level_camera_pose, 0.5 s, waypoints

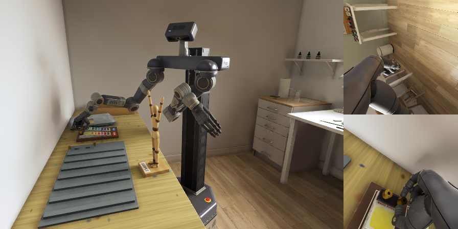R -584 482 1280, 1 100 1, -98 1 -21, 8, tips 17 31 107, 18 63 108, 7 45 64, -10 42 57, -22 41 52. L 205 347 994, 69 65 31, -15 -29 95, 96, tips 15 12 123, 21 -106 124, 4 -106 125, -13 -107 122, -28 -104 102. Base. Camera 533, 0 27 96, 100 -1 0
R354620570501600501402501479008t500500500i500500500m500500500r500500500l500500500 L551587498569565531485471595096t500500500i500500500m500500500r500500500l500500500 B500500500

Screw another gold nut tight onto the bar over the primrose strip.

R353620570500600501461501408000t501504498i500495499m500499510r500498509l501498508
